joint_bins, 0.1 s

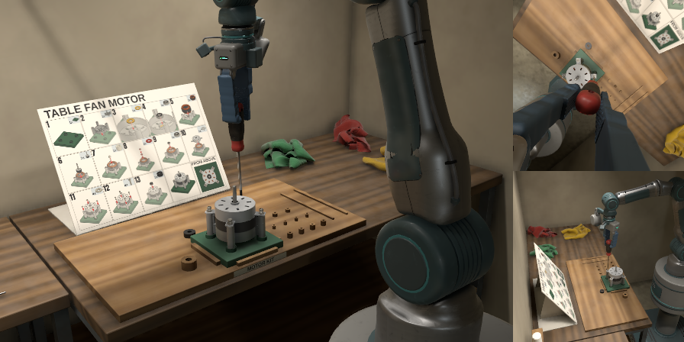R joints -1 11 91 -1 78 151, 527 9 279, 0 -1 -100, 51 -86 1, 31. Torso joints 52. Base. Camera -441 611 579, 78 -51 -35, -56 -83 -2

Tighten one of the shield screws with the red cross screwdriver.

127 128 128 128 127 85 63 128 128 128 128
